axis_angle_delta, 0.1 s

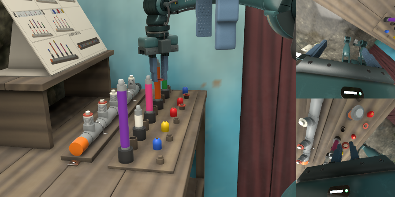R 408 -335 136, -1 1 -100, -88 -48 0, 23. L 367 224 321, 0 0 -100, 0 -100 0, 110. Base. Camera 453 629 365, -1 -96 -29, -100 2 -4

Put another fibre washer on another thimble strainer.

right position: 4.3 -1.3 1.4; rotation: -0.43 -0.90 0.03 0.5; gripper: 2.1
left position: 0.0 0.0 0.0
base: 0.0 0.0 0.0
